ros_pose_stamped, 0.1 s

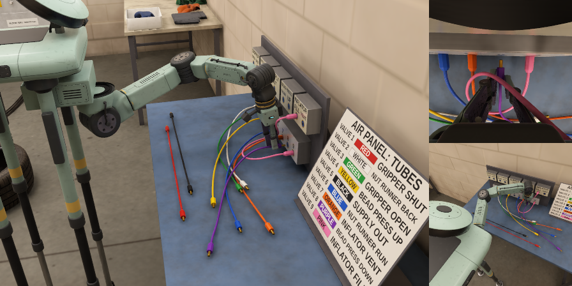R 794 -164 74, 20 0 -98, 2 -100 0, 14. Base. Camera 395 -1401 800, 14 86 -49, 98 -18 -4
pose: {position: {x: 0.7935, y: -0.1640, z: 0.0741}, orientation: {x: -0.995, y: -0.011, z: -0.098, w: 0.001}}
gripper: {position: 0.0138}
base: {forward: 0.0000, left: 0.0000, turn_left: 0.000}

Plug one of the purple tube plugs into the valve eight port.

pose: {position: {x: 0.7985, y: -0.1640, z: 0.0741}, orientation: {x: -0.995, y: -0.013, z: -0.098, w: 0.001}}
gripper: {position: 0.0000}
base: {forward: 0.0000, left: -0.0001, turn_left: 0.000}
